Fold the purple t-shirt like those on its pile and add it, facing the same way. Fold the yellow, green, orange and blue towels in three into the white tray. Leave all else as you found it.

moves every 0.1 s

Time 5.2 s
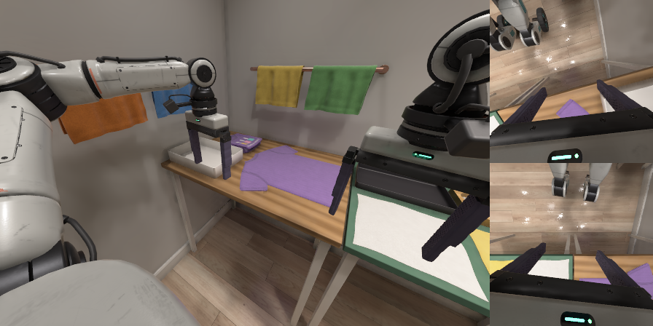C531 R555565299500600500425500566128e589513234 L471572362500600500425500566128e407510322 E541530

hold
E510495
E535482
E564467
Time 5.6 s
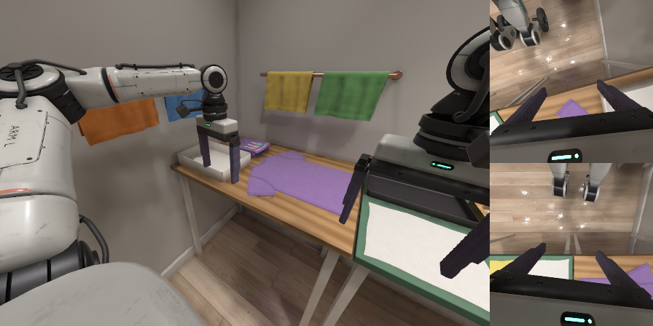C528 R561566294500600500431500572128e590514226 L482573363500600500430500572128e415511328 E546528

E583458
E581459
E557471
hold
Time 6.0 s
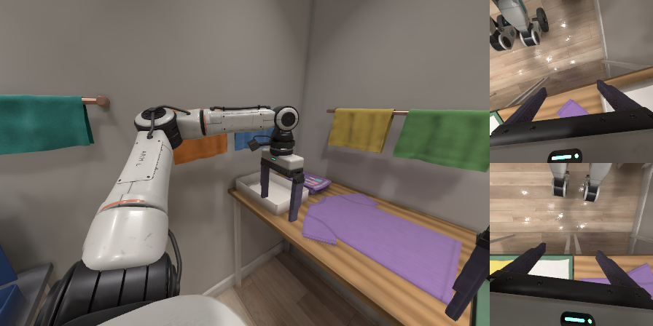C519 R578570270500600500456500590128e584518197 L525576360500600500456500590128e451514348 E564519

hold
hold
hold
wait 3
E490501
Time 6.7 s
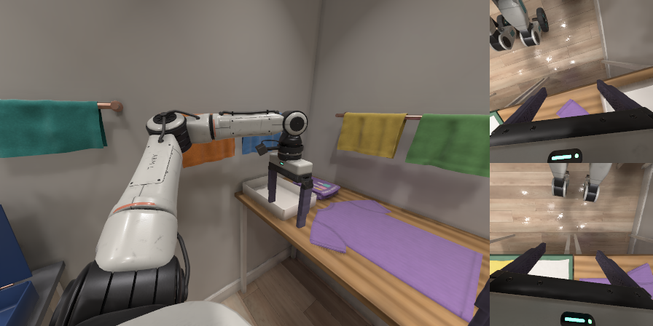C519 R579570268500600500459500591128e584518195 L528577360500600500458500591128e454515349 E565518

E469504
E440508
E409512
E382516
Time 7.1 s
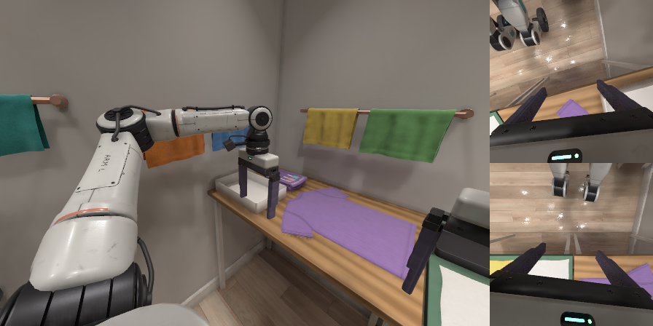C520 R568570285500600500440500580128e589517215 L498576363500600500440500580128e428514337 E552520

E362519
E348521
E343521
E346520
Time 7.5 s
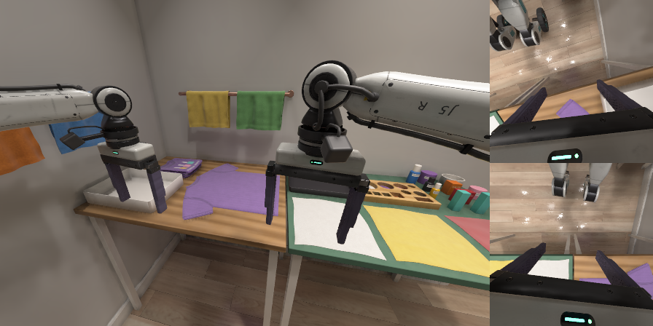C525 R519568317500600500404500528128e578515273 L416574338500600500404500527128e376512274 E516525

E357519
E376517
E401513
E432509
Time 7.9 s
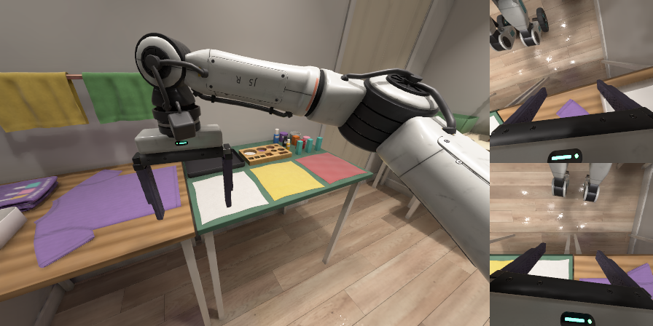C530 R466566315500600500404500471128e540514311 L369572276500600500405500470128e370510201 E482529

hold
hold
hold
hold
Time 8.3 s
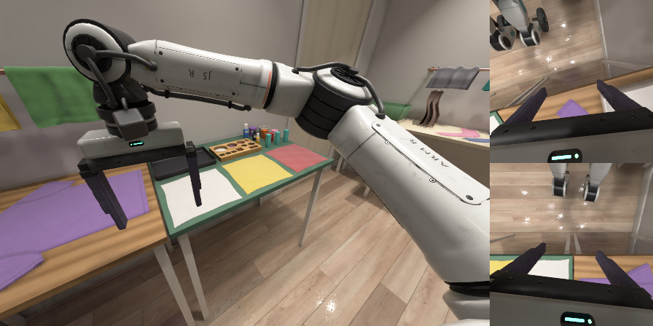C531 R455566311500600500409500459128e529513316 L364572260500600500409500458128e374510185 E475530

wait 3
E505500
E524502
E555505
E588508
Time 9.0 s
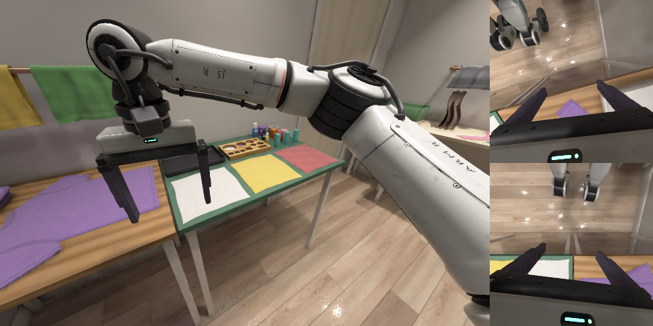C531 R463565314500600500406500467128e537513312 L367572272500600500406500467128e371510197 E480530

E615511
E629512
E629512
E613511
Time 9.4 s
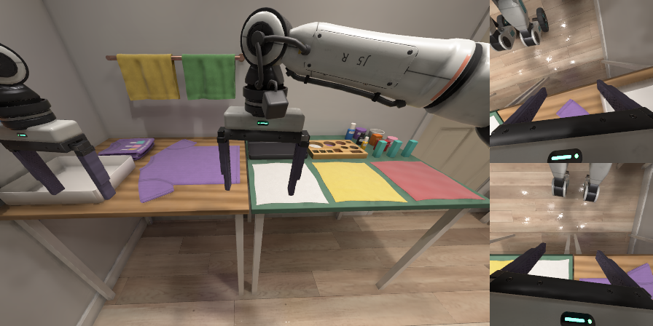C534 R511564320500600500402500519128e574512280 L407571331500600500402500519128e373509265 E511533

E585508
E550505
hold
hold
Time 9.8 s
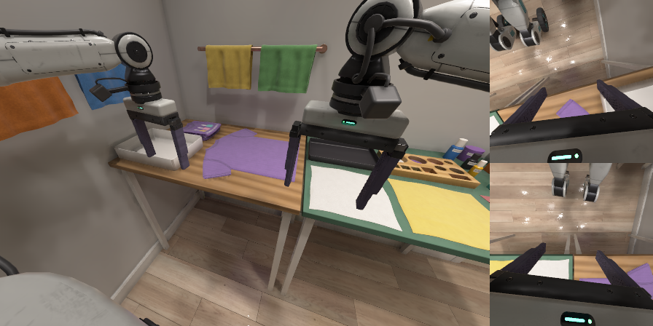C536 R537564311500600500412500547128e585511256 L441570353500600500412500547128e388508299 E528535

hold
hold
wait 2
E500503
E500521
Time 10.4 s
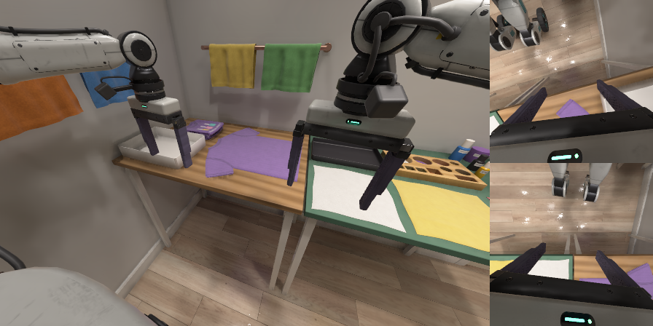C536 R538563311500600500412500548128e586511255 L442570353500600500412500548128e389508300 E528536

E500552
E500583
E500603
E500602
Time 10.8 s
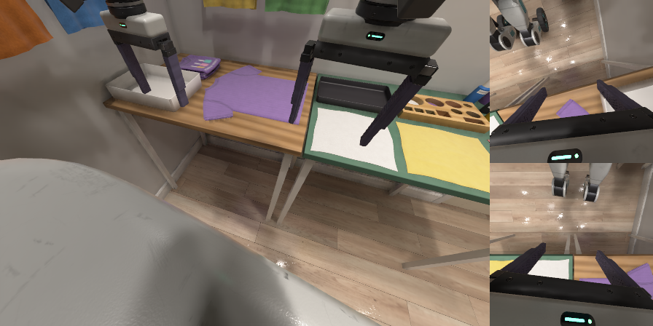C556 R538556315500600500412500547128e586504259 L442563357500600500412500547128e389501303 E528556

E500582
hold
hold
hold
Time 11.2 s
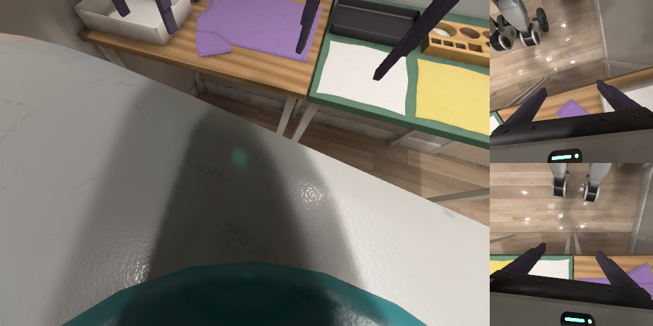C569 R537553319500600500412500547128e586501263 L441559360500600500412500547128e389497307 E528568

hold
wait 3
R500499500 L500499500
R500494500e500494500 L500494500e500494500
R500485500e500485500 L500485500e500485500
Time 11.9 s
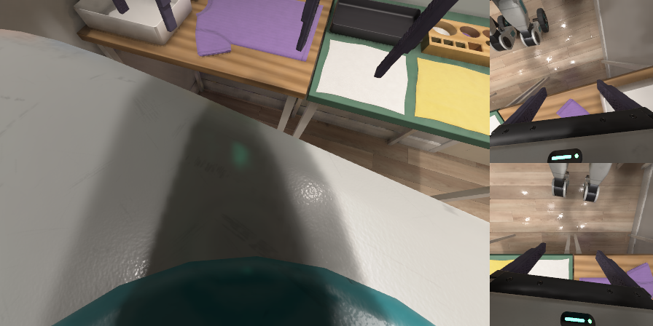C569 R537552319500600500412500547128e586501263 L441559360500600500412500547128e389498307 E528569

R500478500e500479500 L500478500e500479500
R500476500e499477500 L500476500e501477500
R500477500e499478500 L500477500e501478500
R500480500e500480500 L500480500e500480500
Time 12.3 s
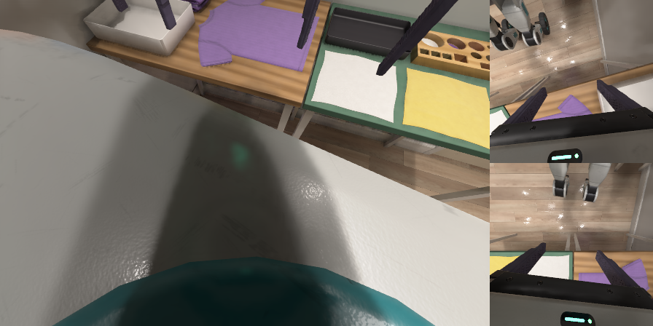C569 R537551319500600500412500547128e585501263 L441558360500600500412500547128e389498307 E528569

R500487500e501484500 L500487500e499484501
Le499492501
R500500500 L500500500
hold
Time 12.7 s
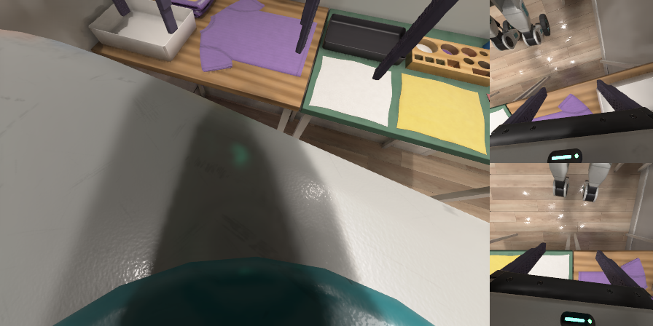C569 R537553319500600500412500547128e586501263 L441560360500600500412500547128e389497307 E528569

hold
hold
R503503498500504500496
R507506496500509500491
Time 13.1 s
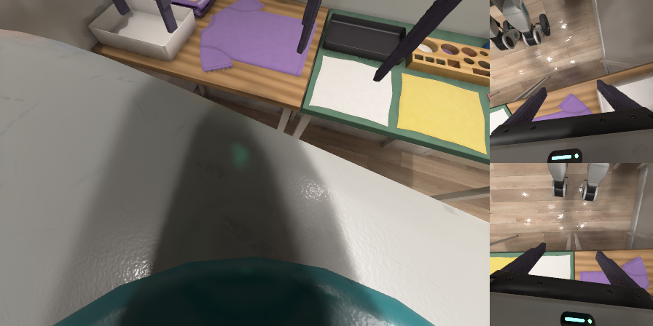C569 R538554318500600500414500551128e586501263 L441559360500600500412500547128e389497307 E528569

R509508495500511500500
R509508494500511500485
R509508494500512500500
R510509494500512500494
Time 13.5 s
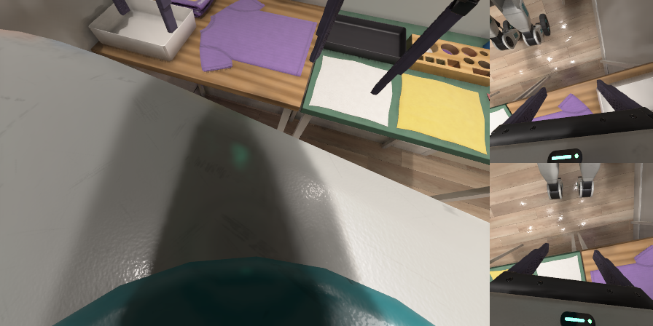C569 R542558316500600500425500566107e591502260 L441559360500600500412500547128e389497307 E528569

R510510494500513500500
R511510494500513500494
R511510493500514500500
R511510493500515500493
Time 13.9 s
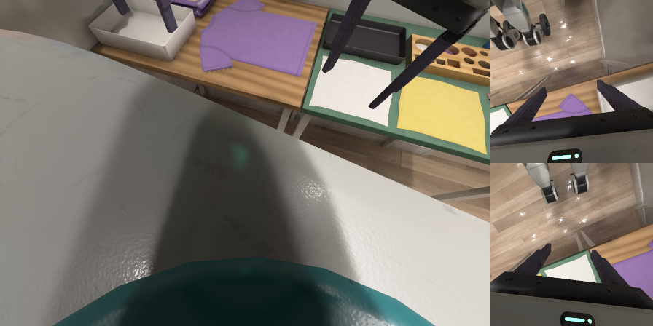C569 R547562313500600500438500579101e596503257 L441559360500600500412500547128e389497307 E528569

R511510493499514500500
R512510493499514500493
R512511493500515500500
R512511492500516500494
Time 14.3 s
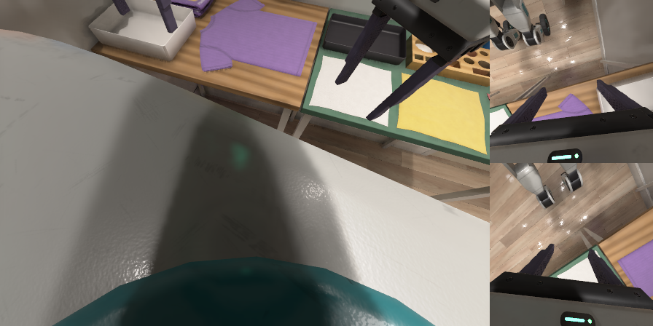C569 R553567309500600500461500592081e601505253 L441559360500600500412500547128e389497307 E528569

R513511492500516500500
R513511493500515500493
R512512493500515500500
R512511492500515500493
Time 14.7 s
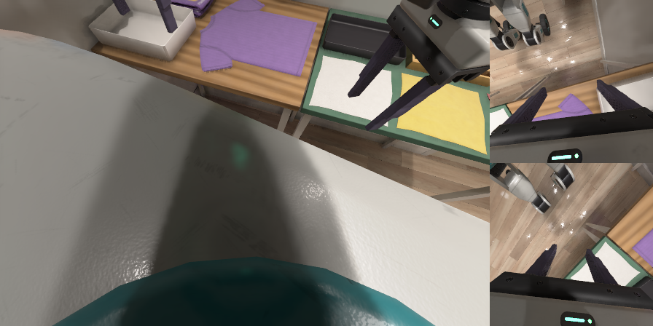C569 R558572306500600500481500598074e605507248 L441559360500600500412500547128e389497307 E528569

R512511492500515500500e508501489
R512511493500515500494e508501489
R512510493500515500500e508502490
R511510493500515500494
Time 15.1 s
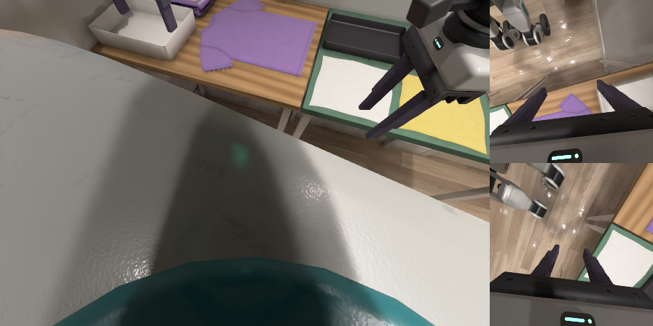C569 R564577303500600500508500600055e609508244 L441559360500600500412500547128e389497307 E528569

R511510493500514500500
R511510493500513500494
R510510494500513500500
R510509494500512500495
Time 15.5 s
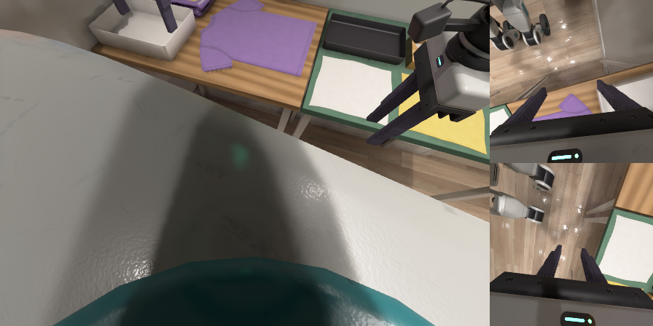C569 R568582300500600500528500596044e612510239 L441559360500600500412500547128e389497307 E528569

R510508494500512500500
R509508495500512500496
R508508495500510500500
R507507495500509500500
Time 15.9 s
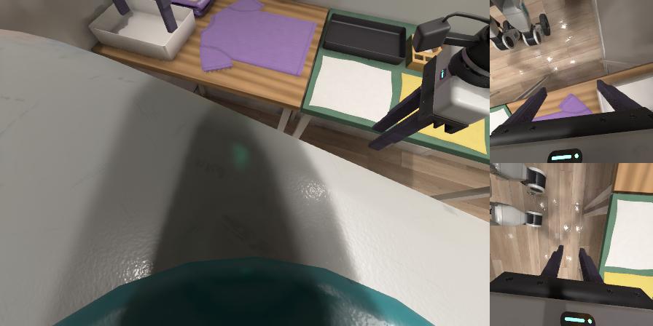C569 R572585297500600500544500590040e615511236 L441559360500600500412500547128e389497307 E528569

R504504497500506500500
hold
R500500500
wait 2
L499500500
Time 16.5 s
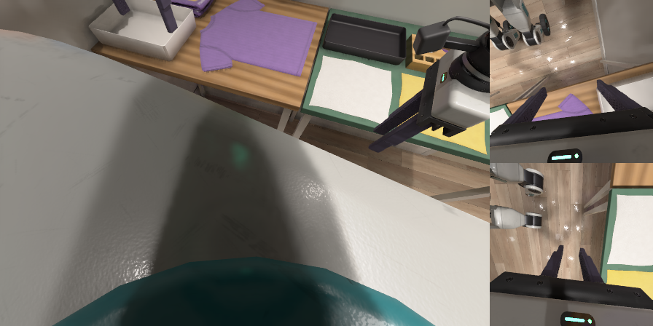C569 R573586297500600500547500588040e615512235 L441559360500600500412500547128e389497307 E528569

L497501499
L494503498500499499500
L491504497499499499500e492507495
L488506496499499498500e491506493
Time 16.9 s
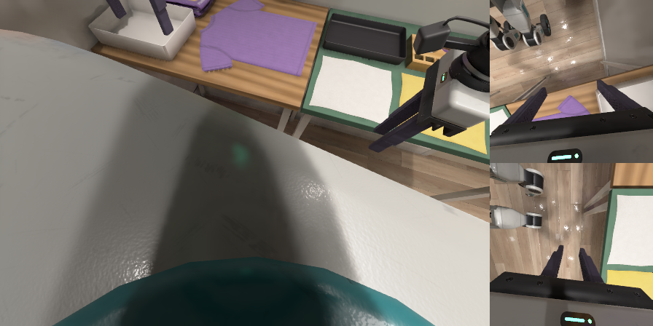C569 R573586297500600500547500588040e615512235 L438561359501600499411502546128e386499306 E528569

L488508495499499498500e489509492
L488510493498500497500e488512492
L488513492497501497500e486517492
L490516491497501496500e486520492
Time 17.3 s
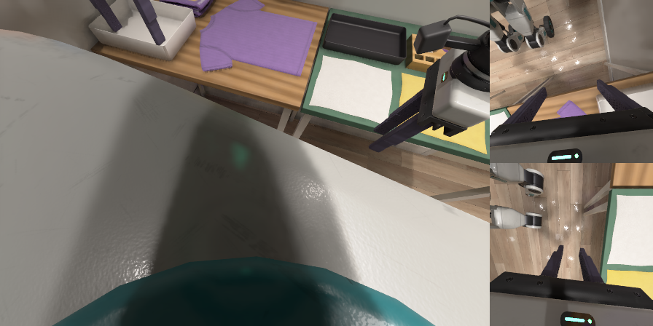C569 R573586297500600500547500588040e615512235 L433566356507600496412508546128e381505302 E528569

L493519489497502495500e486524492
L498521487497503494500e488527494
L504523486496505494500e490529496
L510524484496507494500e494531500
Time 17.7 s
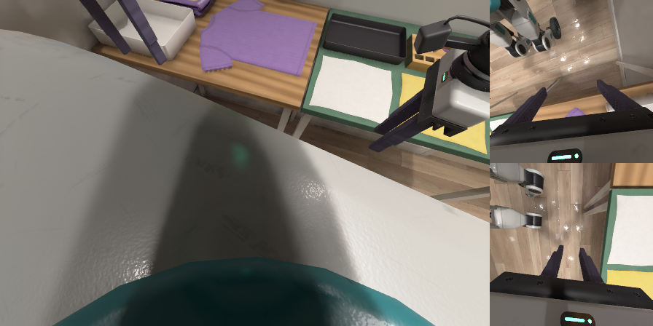C569 R573586297500600500547500588040e615512235 L433576350516598490416519551128e375518299 E528569

L517524484496509493500e496531501
L525523483497511492500e500532506
L531521482497513492500e504535510
L536518482498515493500e509535513
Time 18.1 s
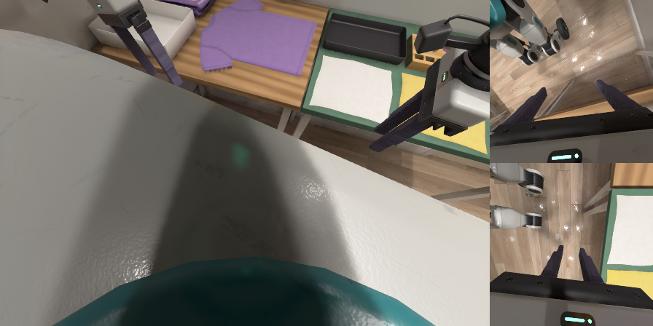C569 R573586297500600500547500588040e615512235 L445586342525595482430531564128e375533302 E528569

L542514482499518493500e515531518
L545512480500520493500e520527521
L546507480502521494500e522522522
L545504479503522495500e526517524
